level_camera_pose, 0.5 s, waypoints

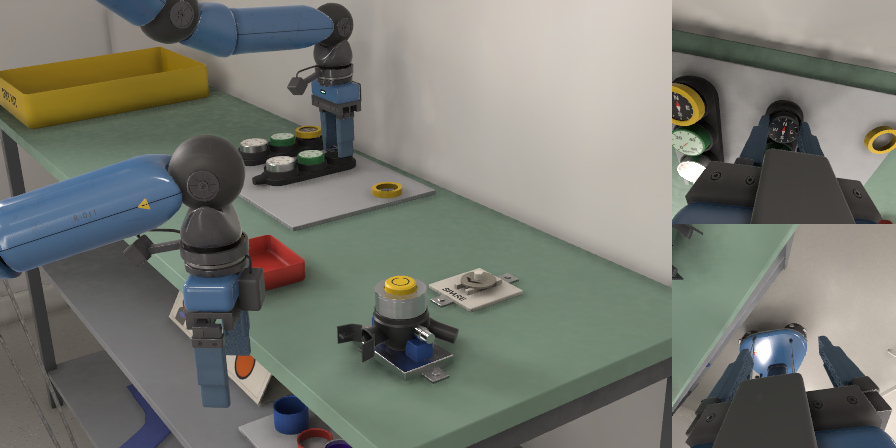R -139 519 872, 0 100 0, -11 0 -99, 94. L -17 518 1645, 1 100 0, 52 0 -86, 41. Base. Camera 564, -2 38 93, 100 4 0
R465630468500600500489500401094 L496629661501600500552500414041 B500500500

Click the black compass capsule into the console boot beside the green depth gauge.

R466630469500600500489500401094 L496628661500600500552500414030
